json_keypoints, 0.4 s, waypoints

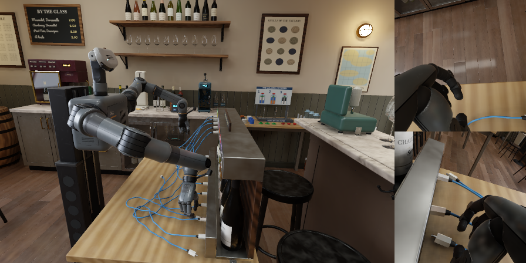R 538 -215 27, 24 0 -97, -36 -93 -9, 11, tips 17 27 107, 26 65 109, 6 44 75, -13 40 67. L 427 469 183, 36 -48 -80, 41 -69 60, 11, tips 17 -27 108, 26 -66 109, 6 -44 75, -13 -40 67. Base. Camera 601 -997 636, -7 96 -28, 100 8 2
{"right": {"points": [509.3, -215.4, 143.4, 543.5, -200.9, 28.2, 532.2, -229.8, 25.4], "thumb": [17.3, 27.0, 107.4], "index": [25.6, 65.5, 109.1], "middle": [5.6, 43.9, 75.2], "ring": [-13.1, 40.2, 66.7]}, "left": {"points": [383.7, 526.3, 279.6, 433.2, 458.2, 192.7, 420.2, 479.7, 174.1], "thumb": [17.3, -27.2, 107.9], "index": [25.7, -65.9, 108.9], "middle": [5.6, -44.1, 75.2], "ring": [-13.1, -40.1, 66.9]}, "base": [0.0, 0.0, 0.000]}

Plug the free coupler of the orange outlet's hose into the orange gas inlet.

{"right": {"points": [509.6, -215.9, 139.0, 544.3, -200.8, 24.1, 532.9, -229.9, 21.1], "thumb": [17.2, 26.9, 107.4], "index": [25.6, 65.8, 109.0], "middle": [5.6, 43.1, 75.2], "ring": [-13.1, 40.2, 67.0]}, "left": {"points": [383.7, 526.5, 279.5, 433.2, 458.3, 192.6, 420.2, 479.8, 174.0], "index": [25.6, -66.2, 108.9], "middle": [5.6, -43.7, 75.2], "ring": [-13.2, -40.1, 67.0]}}
